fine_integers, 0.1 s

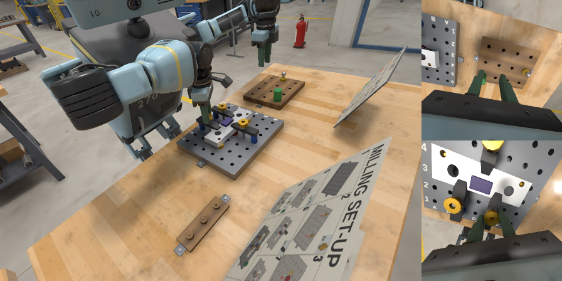R 357 18 100, -2 0 -100, 54 -84 -1, 32. L 378 343 168, -1 0 -100, -2 100 0, 34. Base. Camera 812 -376 508, -58 49 -65, 73 66 -15
35684,1770,10045,-30065,-8825,257,3222,37828,34317,16792,244,-31277,-13,3408,0,0,0

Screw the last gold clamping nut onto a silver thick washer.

35759,1700,9857,-31388,-1308,267,2112,37869,34311,16783,243,-31276,-15,3408,0,-5,0
